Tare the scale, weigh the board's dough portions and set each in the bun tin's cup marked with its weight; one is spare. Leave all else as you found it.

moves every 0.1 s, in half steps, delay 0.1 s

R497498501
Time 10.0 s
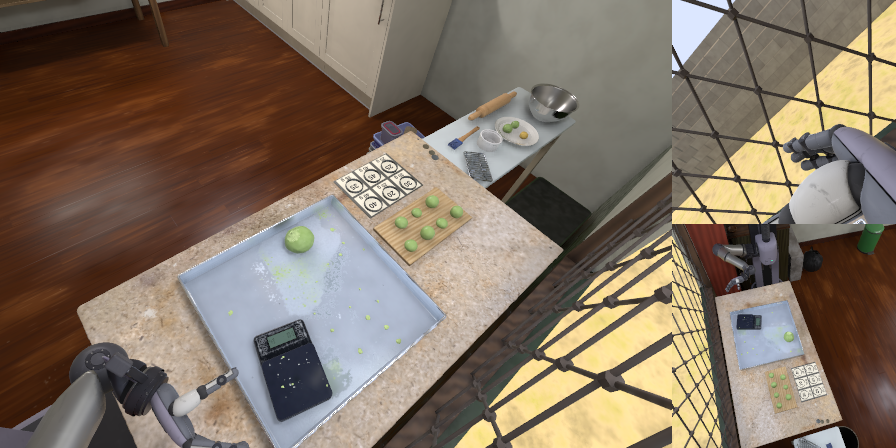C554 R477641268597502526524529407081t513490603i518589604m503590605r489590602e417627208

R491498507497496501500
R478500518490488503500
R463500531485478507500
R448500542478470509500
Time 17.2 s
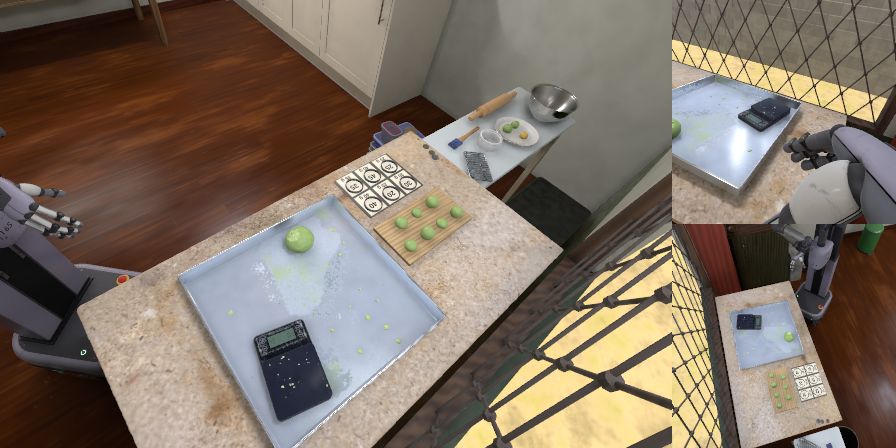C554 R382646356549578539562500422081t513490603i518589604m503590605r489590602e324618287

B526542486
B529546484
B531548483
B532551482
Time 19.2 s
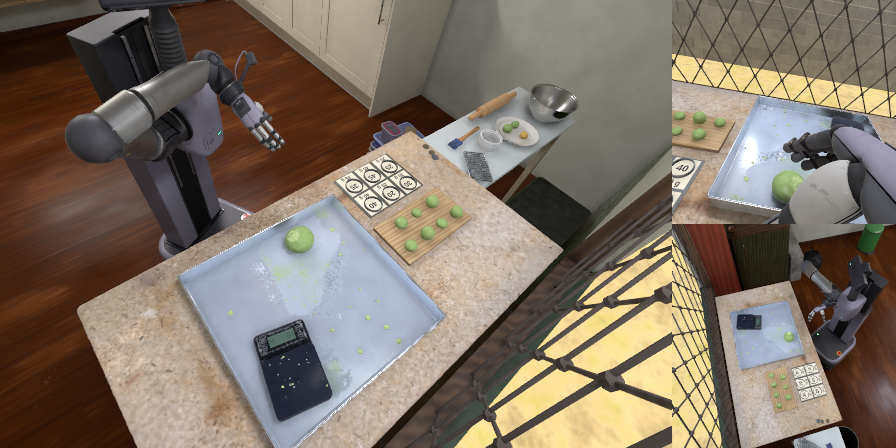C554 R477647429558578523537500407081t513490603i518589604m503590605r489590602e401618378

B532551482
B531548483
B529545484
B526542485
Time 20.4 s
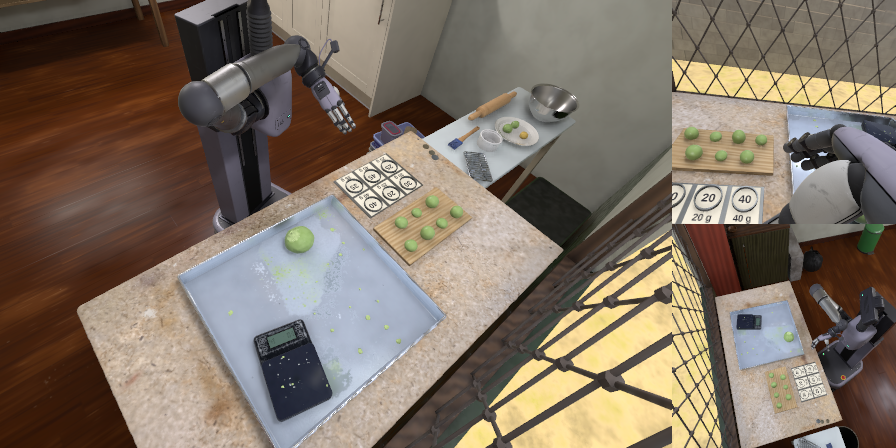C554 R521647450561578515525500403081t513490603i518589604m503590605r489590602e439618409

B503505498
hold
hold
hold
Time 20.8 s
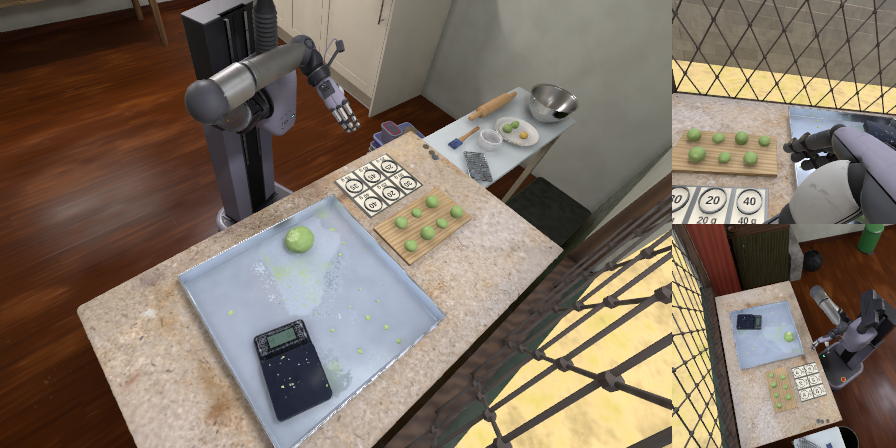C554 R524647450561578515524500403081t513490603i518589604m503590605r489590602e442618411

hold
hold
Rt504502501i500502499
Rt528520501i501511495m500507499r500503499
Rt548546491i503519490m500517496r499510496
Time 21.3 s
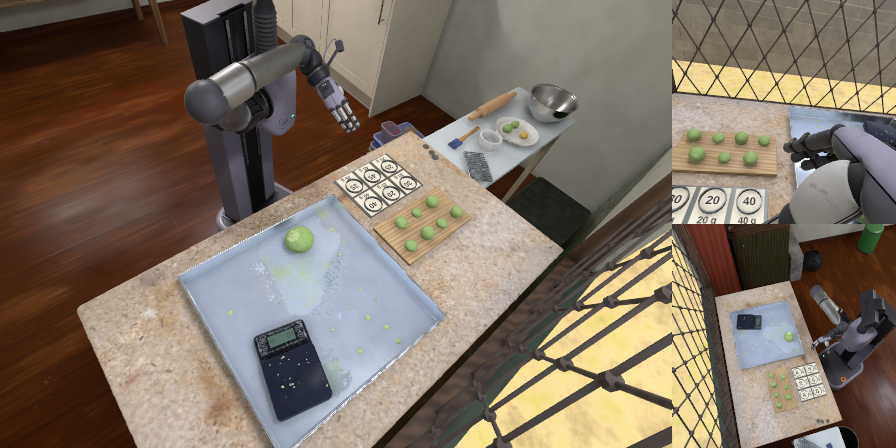C554 R523647450561578515524500403081t513490603i518589604m503590605r489590602e442618411

Rt545568474i504528480m500532486r497520490
Rt513575461m500530483r497523486
Rt487557467i502513488m500516490
Rt481530482i501505495m500508493r498510492
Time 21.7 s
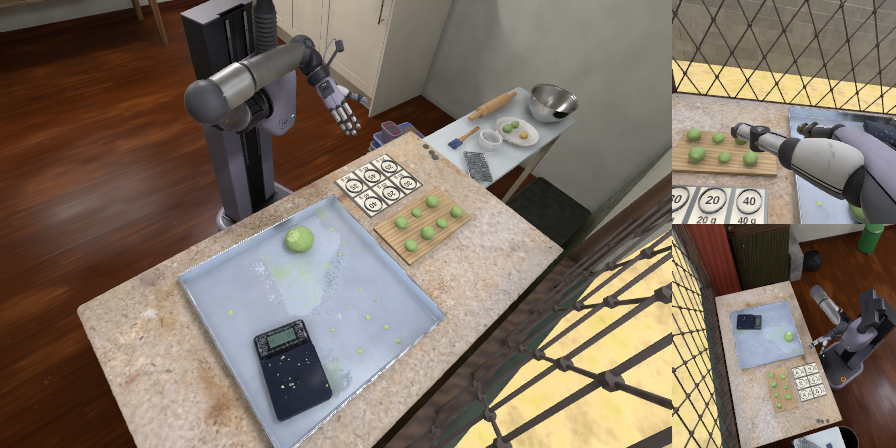C554 R523647450561578515524500403049t568555581i521614588m503620594r487609593e442618411

Rt490508496i500499501m500502498
Rt497495505i495481515m500483511r500495504
Rt495483510i492453524m500439515r502459516
Rt486472510i493434518m501416486r505425499
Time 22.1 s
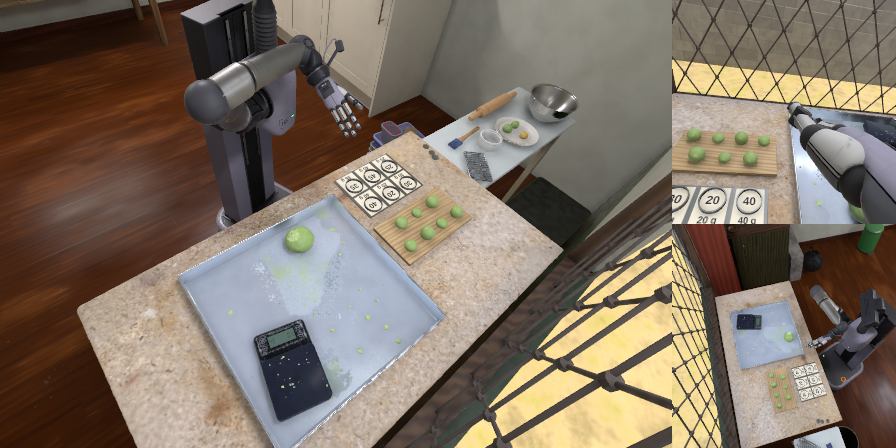C554 R523647450561578515524500403023t550583566i521614589m503623592r485617587e442618411

Rt475465501i498443506m502434463r505427467
Rt475469494m501470462r504458455
Rt483480494i501487497
Rt492492496i500494498m501499493
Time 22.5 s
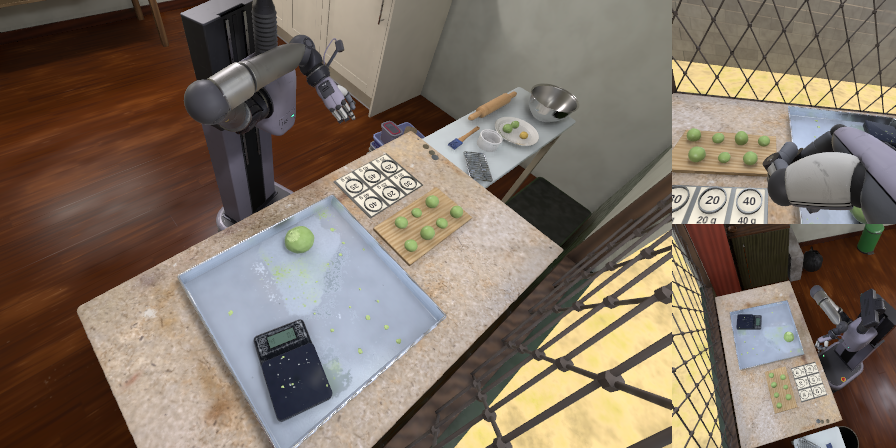C554 R523647450561578515524500403000t527548572i515546606m505538569r491534567e442618411

Rt497497498r500500497
R496500488500504500500t498497499i500497499
R486500463500510500500
R475502431499518497500
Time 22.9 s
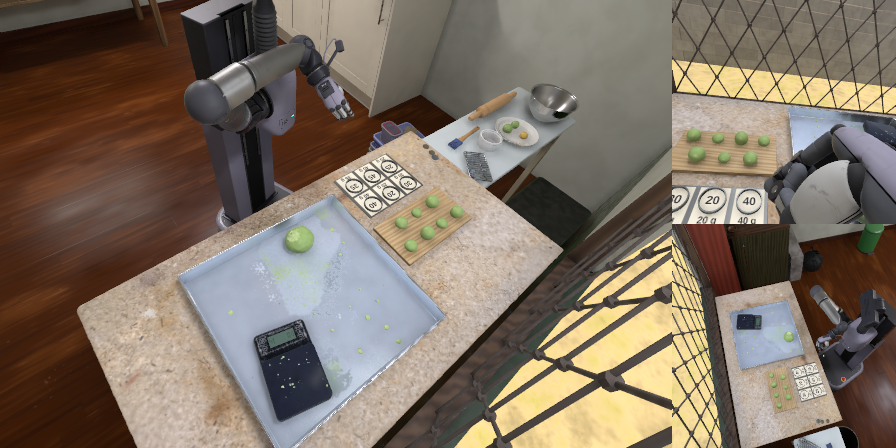C554 R523647450561578515524500403000t519538568i515540604m506537562r492534556e441618410

R468506398499526497500
R467512377499530497500
R473518366498532499500
R481526363498532499500
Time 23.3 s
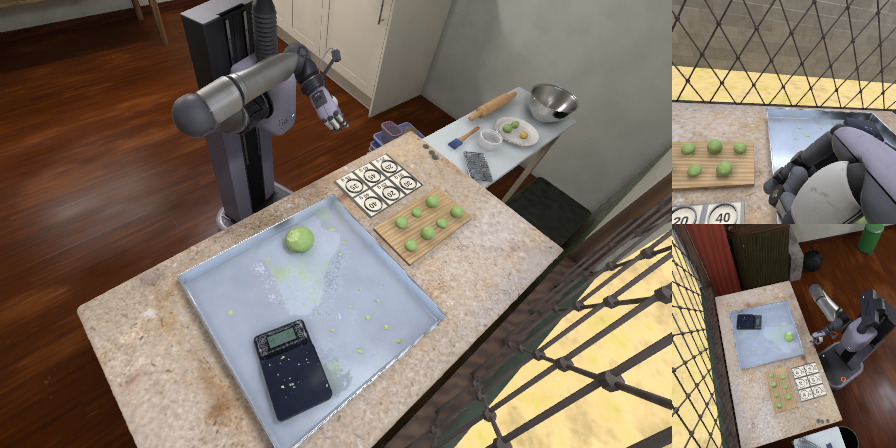C554 R519647435563577507512499401000t518537568i515539604m506537562r492534556e434626406

R492534362498530499500
R494542361499530497500
R492548362499530497500
R482552365499532497500
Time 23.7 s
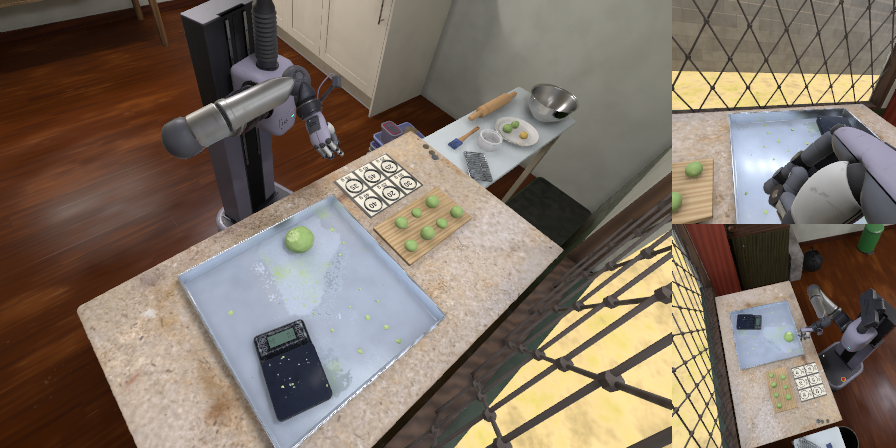C554 R517652413564577497496499400000t518537568i515539604m506537562r492534556e427637401

R471556372499532497500
R459560376498534499500
R449562380498534499500
R439562385496536499500
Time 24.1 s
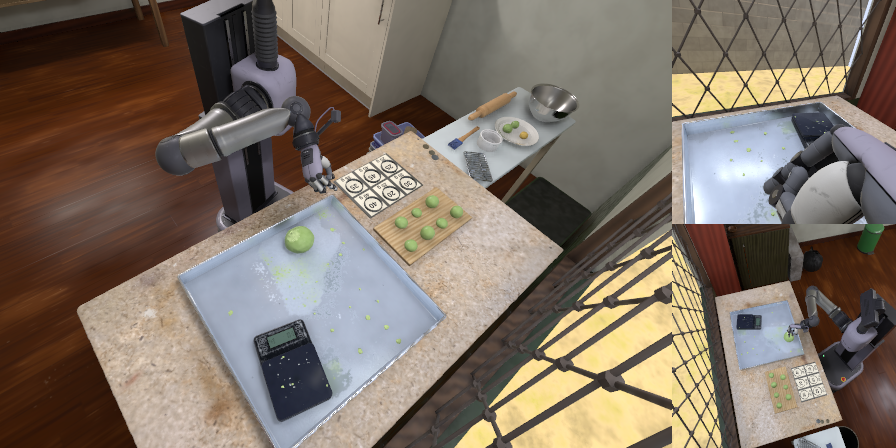C554 R513661391564576485478499402000t518537568i515539604m506537562r492534556e421649400

R430562390497536497500
R424564395499536497500
R422564396499536497500
R421564398499536497500
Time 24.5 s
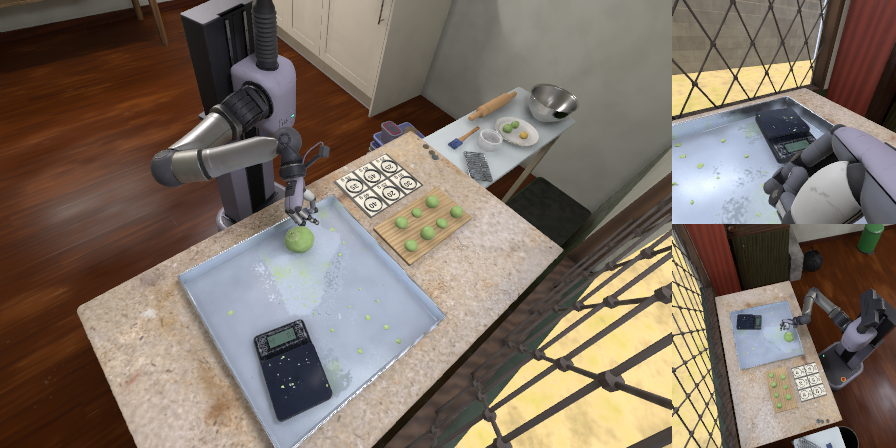C554 R502671372561575473460499408000t518537568i515539604m506537562r492534556e413662401

R422562396498536499500
R425556393499538497500
R427552387499538497500
R431544382499538497500
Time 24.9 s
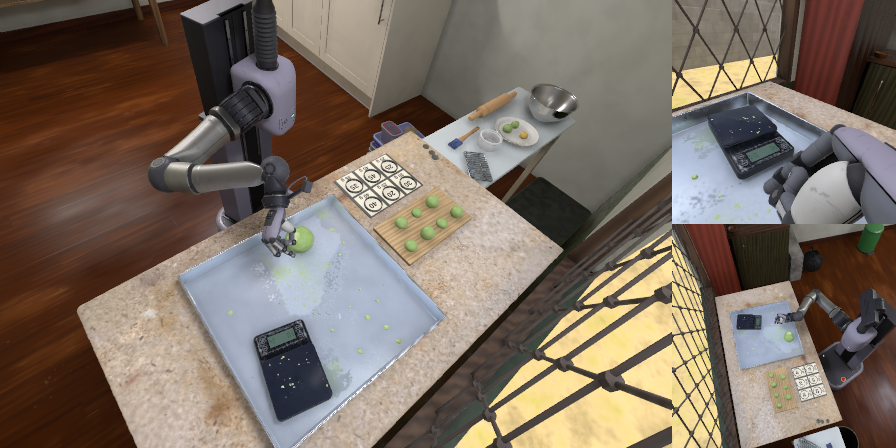C554 R489681354555574461442499418000t518537568i515539604m506537562r492534556e408671405

R437536378496536499500
R446526388496534499500
R459516405498528499500
R471508434498520499500
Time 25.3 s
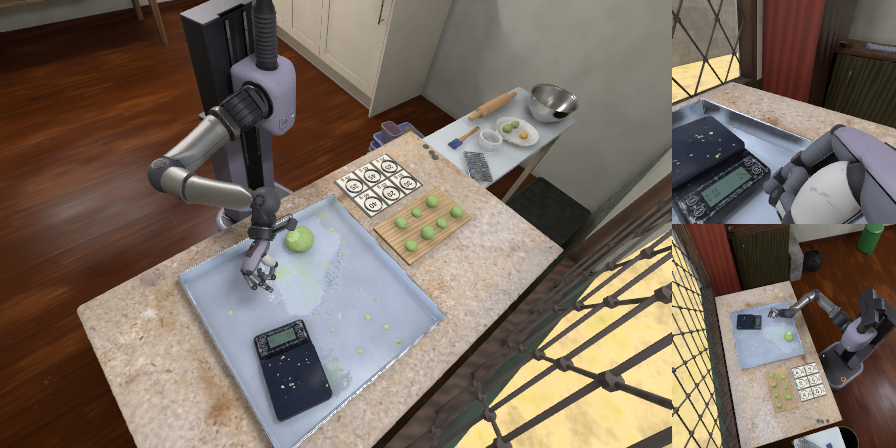C554 R478688335547573450427500432000t518537568i515539604m506537562r492534556e408671405

hold
R493498485
hold
R500498500
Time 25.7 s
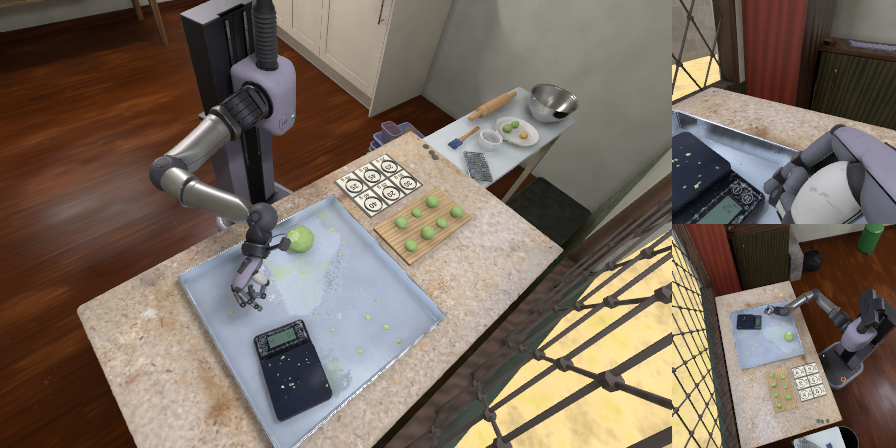C554 R474689326543572446422500438000t518537568i515539604m506537562r492534556e410668403

hold
R503500499
R505512487
R508528469
R514546445
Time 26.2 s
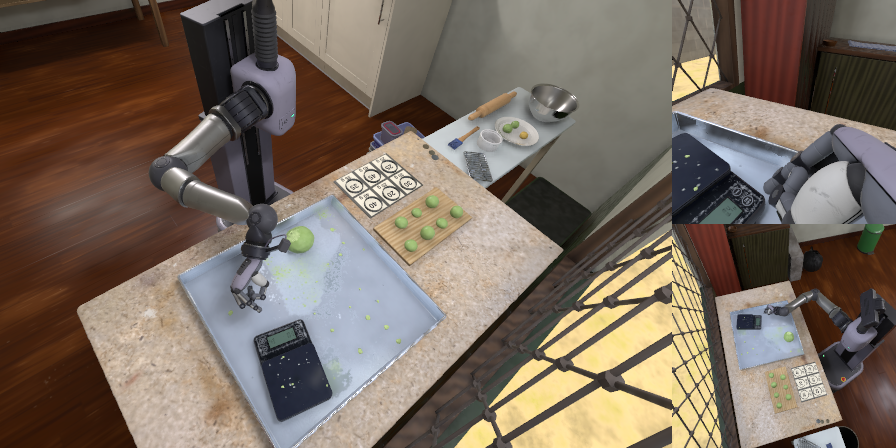C554 R474690325542572446421500438000t518537568i515539604m506537562r492534556e410667403

R518560430
R518564430
R515562442
R510552461
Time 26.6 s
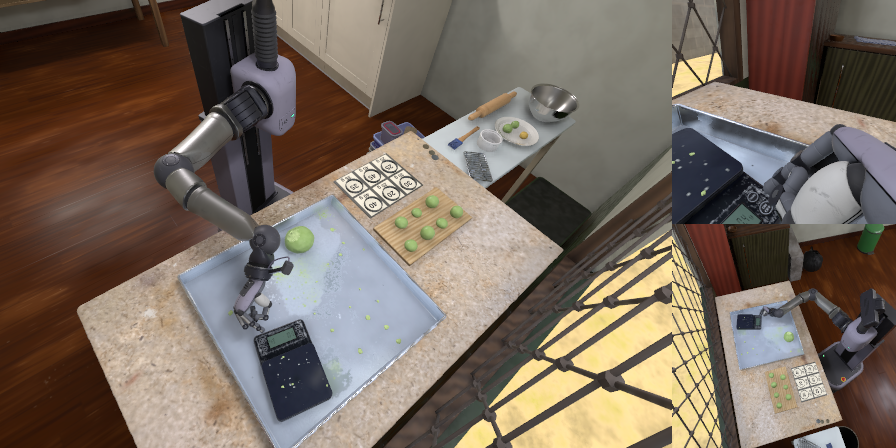C554 R477698315542573446421500438000t518537568i515539604m506537562r492534556e417661399

R506542479
R504534491
R503526497
R500516500
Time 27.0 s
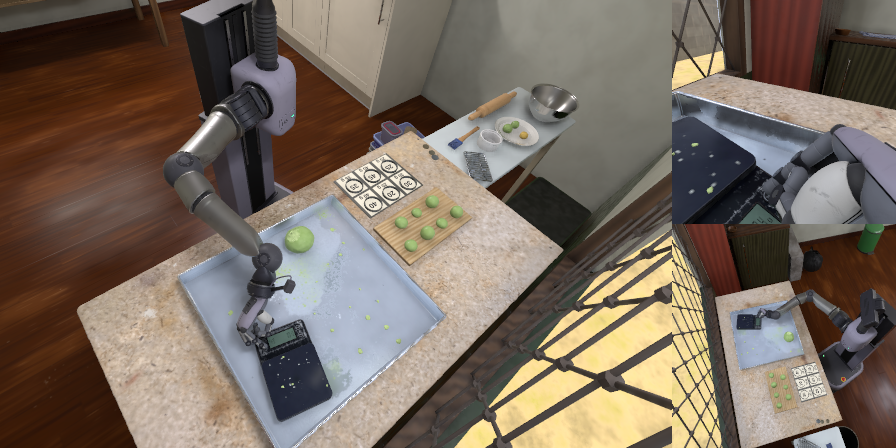C554 R478706310542572446421500438000t518537568i515539604m506537562r492534556e423658397

R501504503i500499500
R502484505i500499500
R507460509i500501500
R525438529i500503501
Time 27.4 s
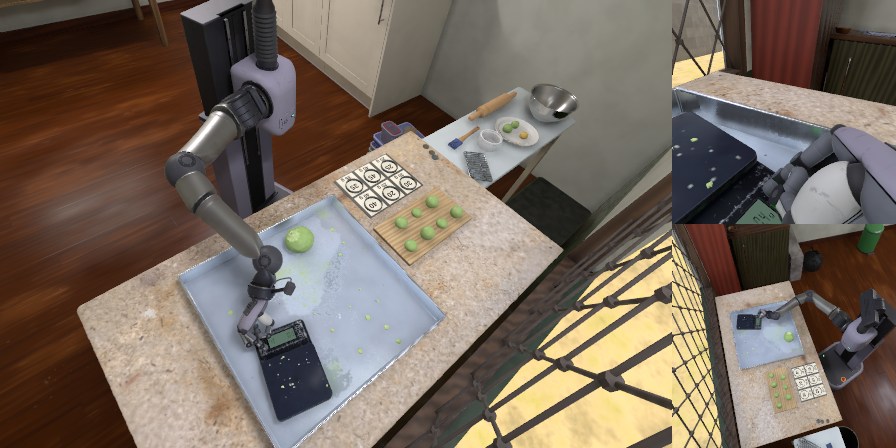C554 R478708310542572445421500438000t518537568i515538604m506537562r492534556e424658397

R541430550i500502501
R545442556i500501501
R539456549i499501500
R527474531
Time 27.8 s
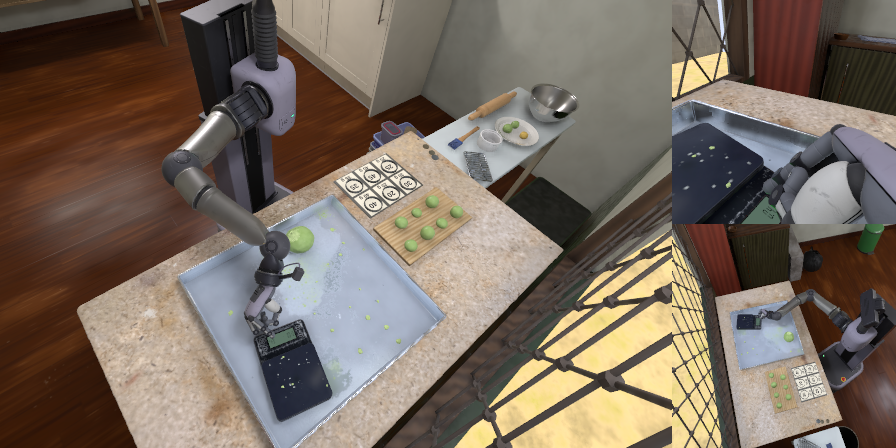C554 R483698316542572446421500438000t518537568i515539604m506537562r492534556e422657398

hold
R505494508i500501501
hold
hold
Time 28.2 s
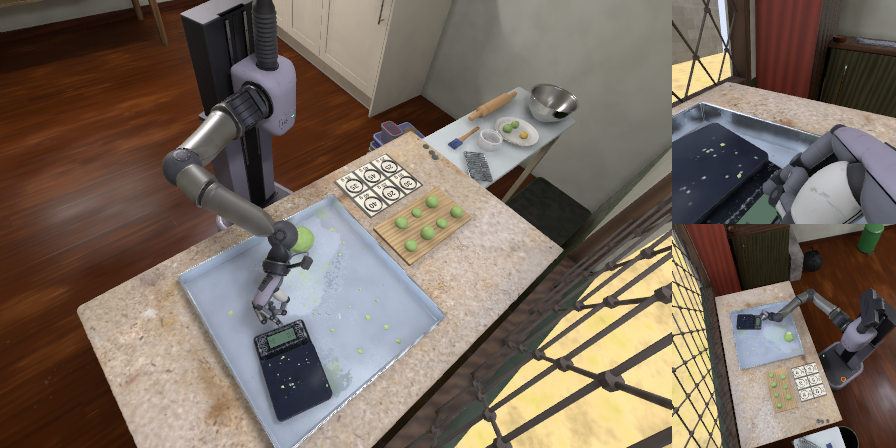C554 R486695319542572445421499438000t518536568i515538604m506537562r492534556e423656398

Ri500502501
Rt500501501i499504501
Rt499499514i498515503
Rt497484532i498531503
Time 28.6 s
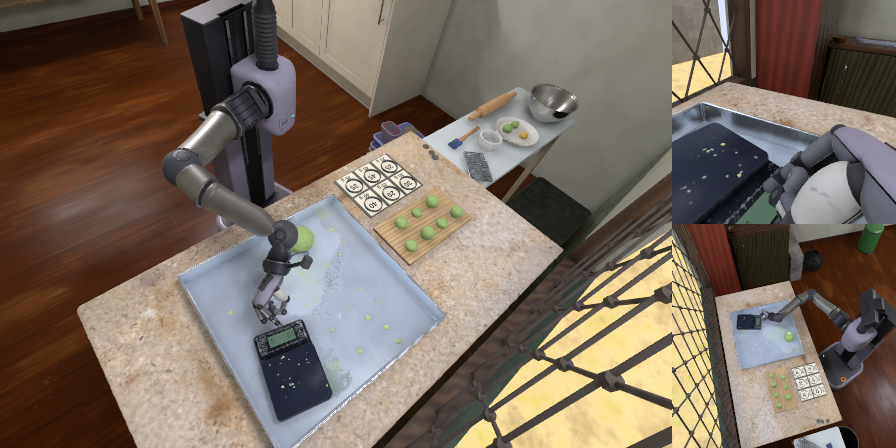C554 R486695319542572446421500438000t518537568i515541605m506537562r492534556e423656398

Rt496464534i499543500
Rt496456520i500537496
hold
Rt499484499
